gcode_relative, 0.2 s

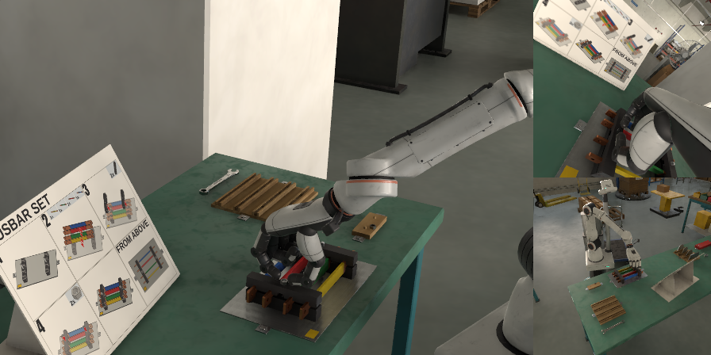R 424 349 919, 6 1 -100, 97 25 6, 3, tips 24 48 154, 25 85 157, 9 62 105, -14 57 94, -30 55 85. Base. Camera -545 1387 1772, 64 -65 -41, -70 -72 4

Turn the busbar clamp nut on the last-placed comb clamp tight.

G91 G1 X0.5 Y0.0 Z-0.2 A0.0 B-0.3 C0.5 S3.4
